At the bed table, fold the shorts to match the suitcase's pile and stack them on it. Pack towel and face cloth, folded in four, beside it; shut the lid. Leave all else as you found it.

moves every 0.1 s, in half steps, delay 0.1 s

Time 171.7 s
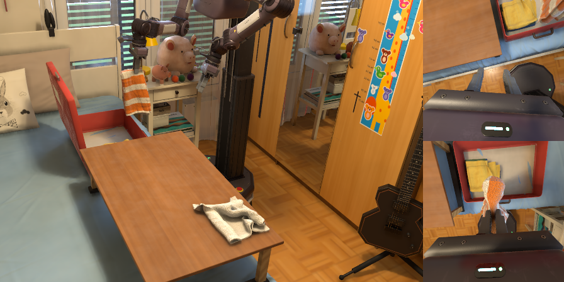C529 R419688746488599494451500587008e464652830 L496692712464591480481514597040e569583680

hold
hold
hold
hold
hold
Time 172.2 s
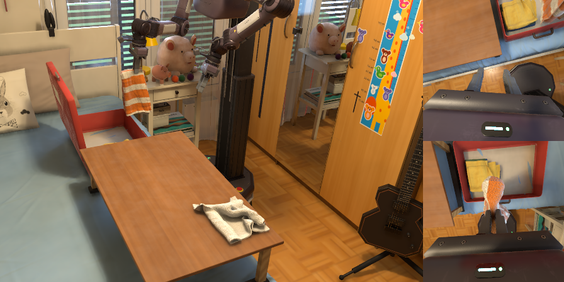C529 R419688746488599494451500587008e464652830 L496692712464591480481514597040e569583680

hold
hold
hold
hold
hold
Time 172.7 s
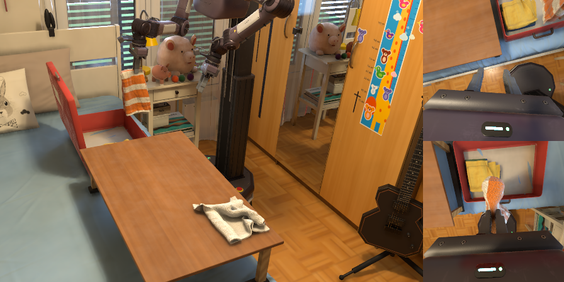C529 R419688746488599494451500587008e464652830 L496692712464591480481514597040e569583680

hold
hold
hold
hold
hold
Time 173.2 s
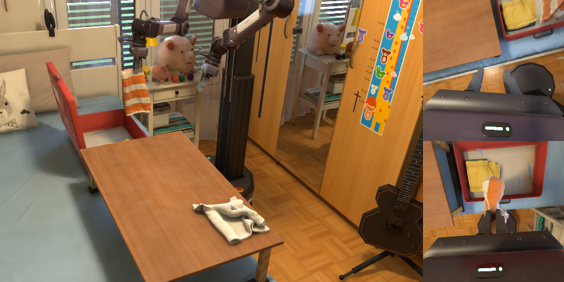C529 R419688746488599494451500587008e464652830 L496692712464591480481514597040e569583680

R475496514 L506494499
R449496523499500502500 L509492494
R440496526 L510490493
R442496527499500502500 L510490493
R443494526 L511490491
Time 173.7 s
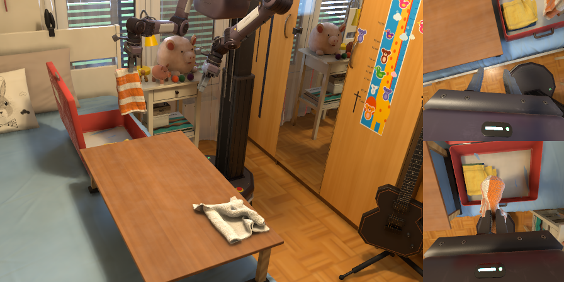C529 R409688750487599493452500588008e463651829 L498690710464591480481514597040e565577678

R443494526499500502500 L511492491
R443494526 L513492492
R443496526499500502500 L512490494
R443496526499500504500 L510490493
R442494527 L510490493
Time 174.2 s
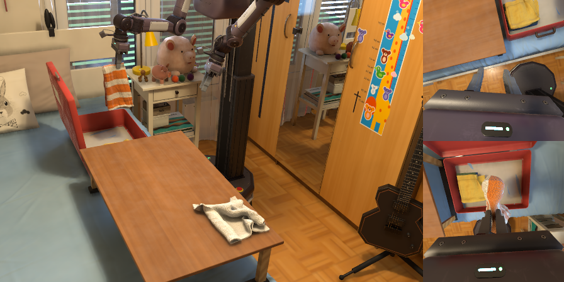C529 R394687756486599492452500588008e460650828 L500688707464591480481514597040e561570677

R442494527 L511490491
R443494526499500502500 L511490491
R443494526 L511492491
R443496526499500502500 L511490491
R443496526 L513490492
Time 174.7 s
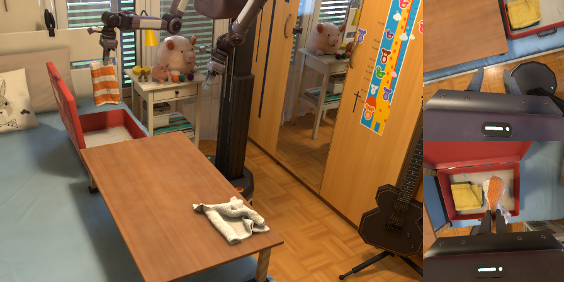C529 R378686763485598492452500588008e454648826 L503686704464591480481514597040e557562677

R444494527499500502500 L512490494
R443494526498500503500 L510490493
R443494526 L510490493
R443494526 L513492492
R443494526500500503500 L513492492
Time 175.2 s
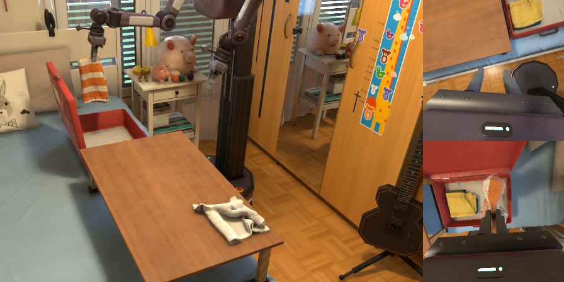C529 R360685770483598491452500588008e444642823 L506684701464591479481514597040e553555678

R442494527 L511490491
R447496526498500503500 L510490493
R468496517 L507494497
hold
hold
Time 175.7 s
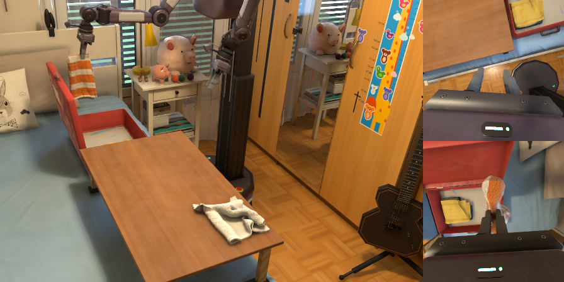C529 R348685775482598490452500588008e438638823 L508682698464591480481514597040e551551679

hold
hold
hold
L501498506
hold
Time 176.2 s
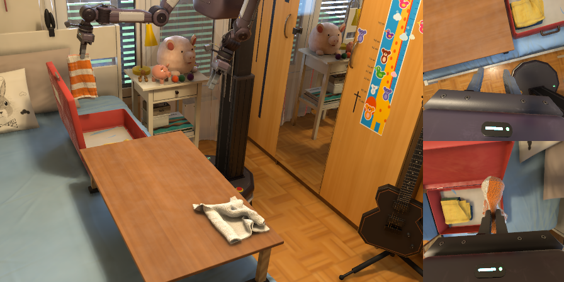C529 R348685775482598490452500588008e438638823 L508682698464591480481514597040e551551679

hold
L502498504
hold
hold
R500500503 L500500503e494500498
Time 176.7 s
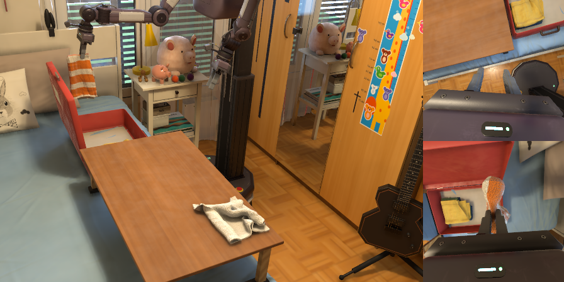C529 R348685775482598490452500588008e438638823 L508682699464591480481514597040e551551679

R500506503 L500506503e494506498
R500514503e495512497 L503516502e497516500
R502526504e495524497 L502526504e500526500
R503536502e494532498 L502536504e500538500
R502544501e496536499 L502544504e504548498
